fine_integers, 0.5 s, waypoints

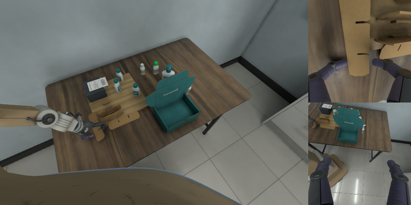R 271 -390 444, 52 44 -73, 69 -72 6, 126, tips 0 -74 146, 0 74 147. L 297 369 15, 22 -25 -94, 63 -70 33, 52, tips 0 35 133, 0 -34 133. Base. Head 12 57. Camera 81 14 761, 53 11 -84, 20 -98 0
27077,-39033,44376,-25269,-10451,-10262,12610,0,-7438,14612,0,7362,14675,29717,36942,1493,26332,10014,1664,5159,0,3454,13257,0,-3365,13300,0,0,0,2009,9993

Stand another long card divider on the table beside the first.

27100,-39048,44366,-25267,-10461,-10275,12610,0,-7436,14613,0,7360,14675,29773,36905,504,28562,10863,441,5168,0,3492,13256,0,-3446,13345,4,0,-1,2001,9993
